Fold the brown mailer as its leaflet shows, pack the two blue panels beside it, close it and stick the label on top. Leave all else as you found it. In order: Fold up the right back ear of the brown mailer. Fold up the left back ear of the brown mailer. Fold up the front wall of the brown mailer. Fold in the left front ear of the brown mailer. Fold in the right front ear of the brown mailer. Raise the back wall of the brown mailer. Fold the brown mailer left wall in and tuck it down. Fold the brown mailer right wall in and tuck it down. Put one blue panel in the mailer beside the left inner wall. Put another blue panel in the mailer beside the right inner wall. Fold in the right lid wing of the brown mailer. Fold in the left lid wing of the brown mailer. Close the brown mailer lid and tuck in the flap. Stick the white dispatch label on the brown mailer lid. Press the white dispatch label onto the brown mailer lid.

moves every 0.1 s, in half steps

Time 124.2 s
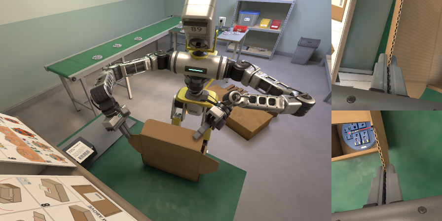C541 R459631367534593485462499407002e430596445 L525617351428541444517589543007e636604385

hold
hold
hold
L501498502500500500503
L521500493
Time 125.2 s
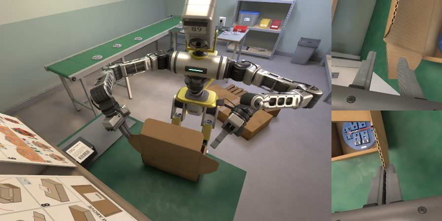C541 R459631367534593486462499407002e430596445 L541619342434558452524576560034e646600391

L523518475558498473500
L519516476560498472500e446470462
L520514478560496472500e436470459
L520514478560496472500e428472460
L518516481558496473500e420480461
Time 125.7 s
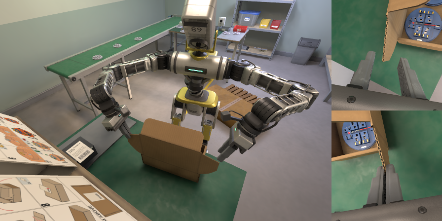C541 R459631367534593486463499407002e430596445 L547623335455589493536525590036e631593381

L514518484556496473500
L494532496538496482500
L475548503516498490490
L478538504
L489516500
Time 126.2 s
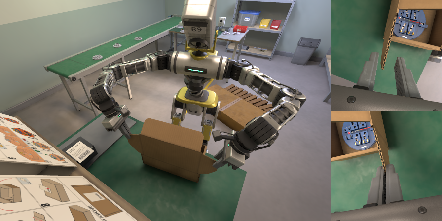C541 R459631367534593486463499407002e430596445 L544631335465593513536500593026e616593375

hold
L502500499498500501474
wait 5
L500498500
hold
hold
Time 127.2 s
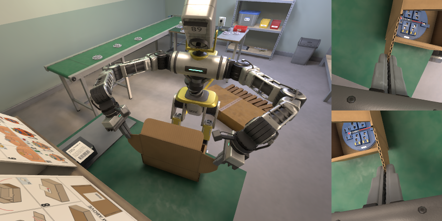C541 R459631367534593486463499407002e430596445 L544631335465593512536501593002e616593375

R505496507500522500500 L502492510501480502500
R509492512498542501500 L504490516499458503500
R514492514496550501500 L501490521499450503500
R515496512498552501500 L496496518499448504500e537492514
R515500507498552501500 L493500517499446504500e527490511
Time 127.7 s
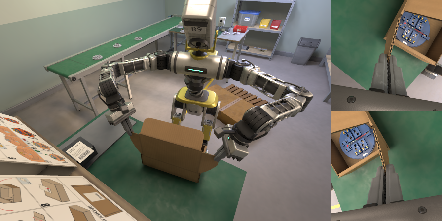C541 R461630370527593473434498425002e426596452 L544630338462593499502502600002e624592378

R517502505498552501500 L489500517499446504500e520492510
R518502504497552499500 L487500517499448504500e513494506
R520502503497552499500 L485500516499448504500e506488504
R524502502496552499500 L483500517498448505500
R524506502492552501500e501490497 L483502519494448506500
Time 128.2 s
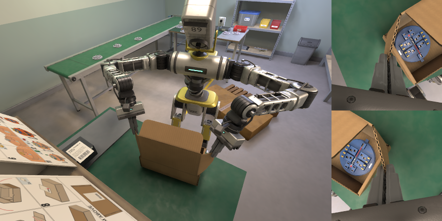C541 R465630371513592462408497461002e424595454 L542631342465592481458503591002e628590380

R526506501487550500500 L482504519491450510500
R527508503485548501500 L482506519490452512500
R528510501485548499500 L479508518490452512500
R526512497485548499500 L478508516490450512500
R526512495482548498500 L475510513490450514500
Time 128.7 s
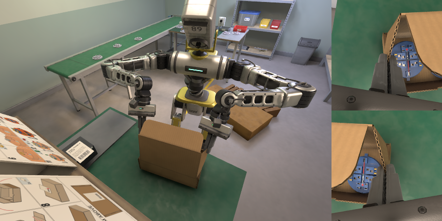C541 R472632372490586449401496513002e427594450 L538632347474586455418505557002e624588378

R523514494480546499500 L477512513489454517500
R518520498473534501500 L483518512479466518500
R514528503465520508500e504522492 L490526514469478520500e492512495
R508538510456508514500e497534503 L497536514458490519500e501536496
R506546511453500517500e498548507 L502542512454500519500e504556499
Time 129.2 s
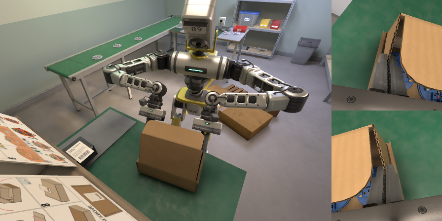C541 R476638373472568432408501540002e429599446 L534638351476568430405498531002e618593376

R503554508452498520500e503556503 L503550508451502518500e500566500
R502552506456498518500e507560502 L502548506455502516500e492562501
R501534504472498512500 L499530504472502510500
L499510503
R502502499499500503500 L498498501498502501500
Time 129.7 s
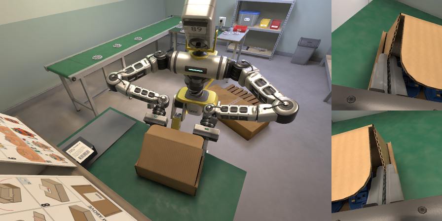C541 R477648374466540415407502538002e430610447 L535648352469540414405497532002e617606376

hold
hold
L503496497499502498518
L511494500
L527484522500500500500
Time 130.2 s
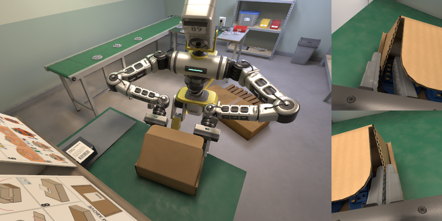C541 R477648374466540415407502538002e430611446 L536648352469540414406498533020e619605377

R500500500 L541476543503500501500
L547478525516504498500
Re500502500 L549488495531508497494e589454540
Re500502500 L546492473544512499500e598446554
L539490467555514499495
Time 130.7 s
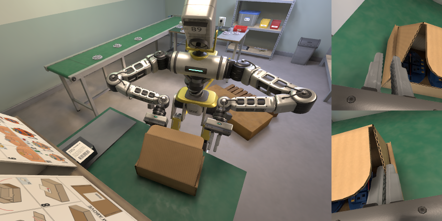C541 R477648374466540415407501538002e430611446 L548643355465557426408492537014e637598385

L519484459558514500500
L493480451556514501500
L474478446556514501500e471486479
L467476444556516501500e446504462
L465478449558516500490e428508454
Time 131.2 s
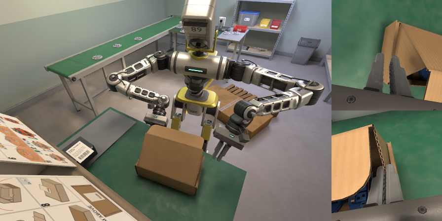C541 R477648374466540415407501538002e430611446 L546638341458585468413471539010e637592385

L465478455553516500500e418498455
L466480459549514501500e411498460
L460482466543512501500
L435490479534508500500
L409502495523506500500
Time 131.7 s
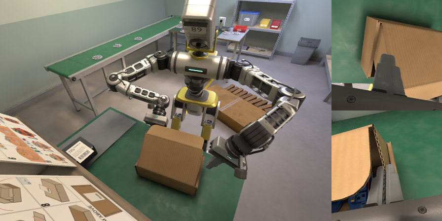C541 R477648374466541415407501538002e430611446 L534633332456589512418454534000e611592374

L392514513
L387520528e416500496
L385522535
L396526536
L434534541
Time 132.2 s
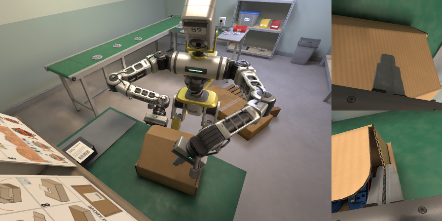C541 R477648374466540415407501538002e430611446 L505638339456588517418453533000e586594374

R498498501499500498518 L474536539
R492498503 L498526524
R490496514 L502514512
R496484542e488490519 L503510508
R503476561504500499500e488482519
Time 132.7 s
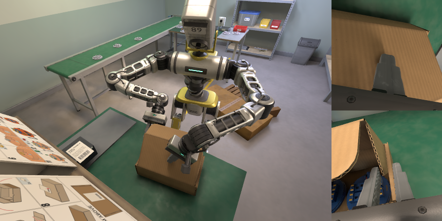C541 R476646378467541415407502537020e428610449 L501643345456588516418453532000e588596373

R499486551519500493500e487478522
R493500534538500488494e483470523
R488504532555500482500e480460528
R490504538564498477494e486452526
R498504541567498474500 L501508504
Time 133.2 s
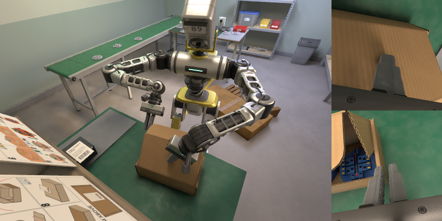C541 R474645390474572436407500537009e423601456 L501643345456588516418453532000e588596373

R509506543569500473500 L503510508
R526508542571500472500 L503510508
R545510537568498476491 L503510508
R567508520558498479500 L503512508
R585506501543500484500e554498414 L503512508
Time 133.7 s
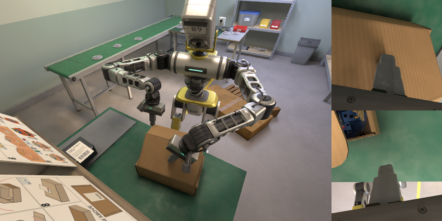C541 R483647399495599489407499536000e428597447 L502645346456588516418453532000e589597373

R605504473524500491500e572496404
R613502455e581494407
R600502453
R576502462
R540502481
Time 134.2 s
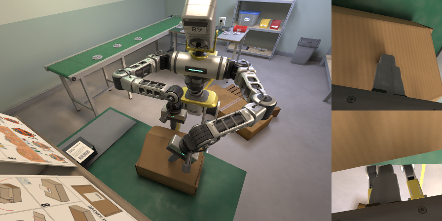C541 R509647389499600501407499536000e448596426 L502645347456588516418453532000e590597373

R512500493
hold
hold
hold
R497500499
R495498487 L501506504
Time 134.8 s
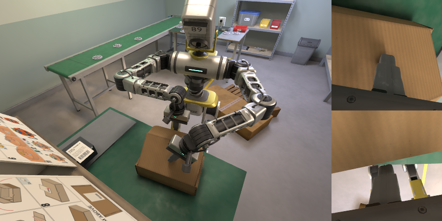C541 R511647388499600500407499536000e449596425 L502645347456588516418453532000e590597373

R490500474
R493516475 L502506506
R494532483 L502506506
R495540485 L504506505
R491538480 L504508505
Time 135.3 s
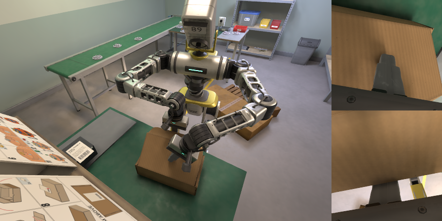C541 R509653383499600500407499536000e450599424 L502645347455588516418453532000e591597373

R488530472
R486520467 L504510505
R484510461 L505512507
R483500459 L505516509
R487494471 L505522513
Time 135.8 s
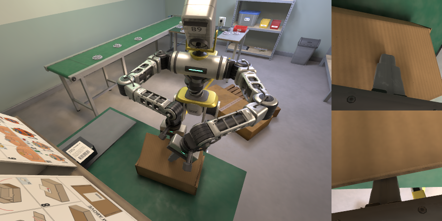C541 R506658376499600500407499535000e452602423 L502644347454588514419452532000e591597373

R490498478 L506532517
R493500486502502499500 L508538516
L509544520
R495500491 L509546520
R496500495 L509550520
